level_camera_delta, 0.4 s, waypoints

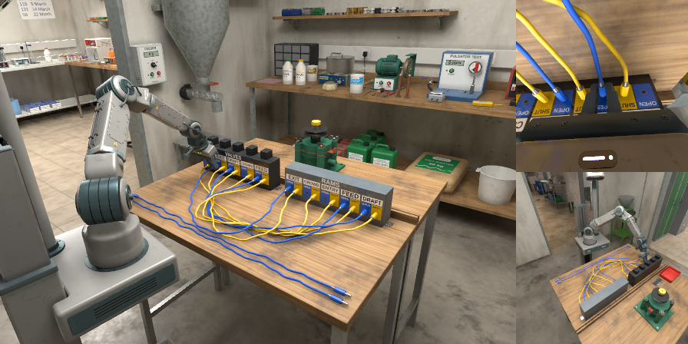R -217 609 1442, 30 88 36, -77 0 63, 13. Base. Camera 664, -1 41 91, 100 4 0

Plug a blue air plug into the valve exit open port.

R512501516501500500488 B500500500
